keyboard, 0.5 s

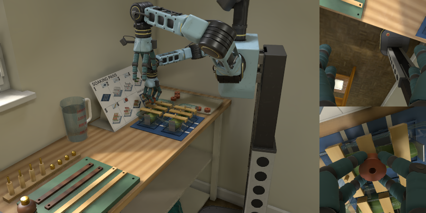R -54 694 1663, 0 100 0, 73 0 68, 13, tips 19 -15 130, 19 15 130, -19 15 130, -19 -15 130. L -63 359 1126, 0 100 0, 26 0 97, 112, tips 19 66 131, 19 -66 131, -19 -66 131, -19 66 131. Base. Camera 824, -1 41 91, 100 2 0

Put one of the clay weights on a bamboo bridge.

R> a7 s55 q13 x13 middle 0 -1 0 ring 0 1 -1 L> s1
